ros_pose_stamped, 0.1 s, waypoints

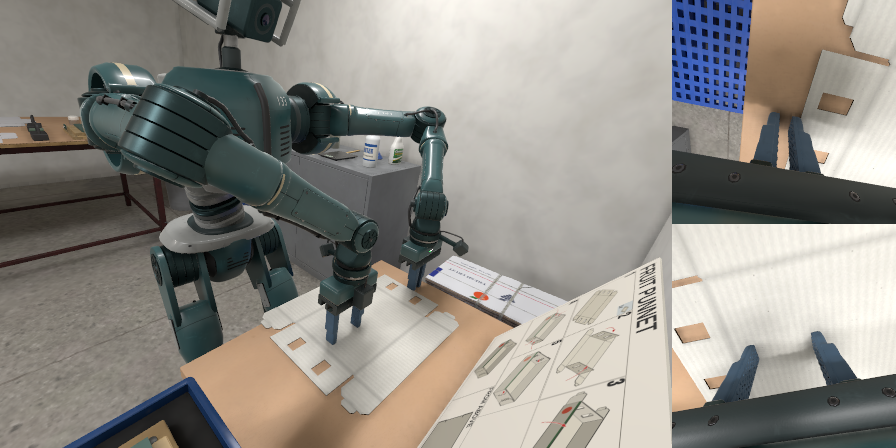R 409 4 844, 1 0 -100, 1 100 0, 60. L 417 255 843, 0 4 -100, -3 -100 -4, 12. Base. Camera 696 -374 1274, -61 68 -41, 72 69 9
right_pose: {position: {x: 0.4086, y: 0.0041, z: 0.8437}, orientation: {x: 0.004, y: 1.000, z: -0.001, w: 0.007}}
right_gripper: {position: 0.0597}
left_pose: {position: {x: 0.4168, y: 0.2551, z: 0.8428}, orientation: {x: -1.000, y: 0.017, z: -0.001, w: 0.022}}
left_gripper: {position: 0.0120}
base: {forward: 0.0000, left: 0.0000, turn_left: 0.000}

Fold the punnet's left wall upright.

right_pose: {position: {x: 0.4059, y: 0.0055, z: 0.8348}, orientation: {x: 0.000, y: 1.000, z: -0.001, w: 0.003}}
right_gripper: {position: 0.0600}
left_pose: {position: {x: 0.4175, y: 0.2493, z: 0.8557}, orientation: {x: -1.000, y: 0.019, z: -0.001, w: 0.016}}
left_gripper: {position: 0.0137}
base: {forward: 0.0006, left: 0.0004, turn_left: 0.000}
